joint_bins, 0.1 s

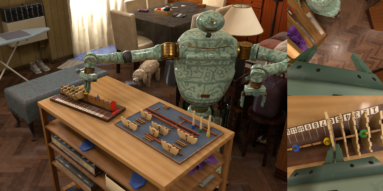R joints 131 125 -100 79 -140 104 -45, 174 -774 90, 25 -17 -95, -55 -83 0, 6. L joints 98 60 -93 132 121 -106 105, 371 235 95, 0 0 -100, 0 100 0, 110. Torso joints 304. Base. Camera 1999 -391 1016, -88 -1 -47, 0 100 -1

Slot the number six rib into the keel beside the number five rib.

128 128 127 128 128 127 128 0 128 128 128 128 128 128 128 255 128 128 128 128
